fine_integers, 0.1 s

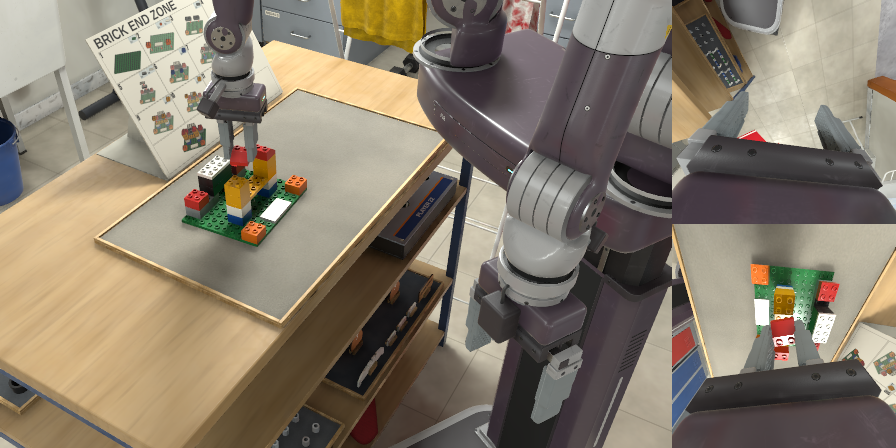R 334 -405 149, -1 0 -100, 77 -63 -1, 30. L 317 265 259, 0 0 -100, 0 100 0, 94. Base. Camera 713 592 832, -39 -68 -62, -87 49 1
33358,-40515,14850,-28337,-13432,182,3040,31674,26521,25904,-1,-31408,-11,9400,0,0,0

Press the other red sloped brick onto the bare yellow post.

34997,-39075,13907,-29582,-10396,-10,2108,31695,26532,25893,-1,-31410,4,9400,1,0,0
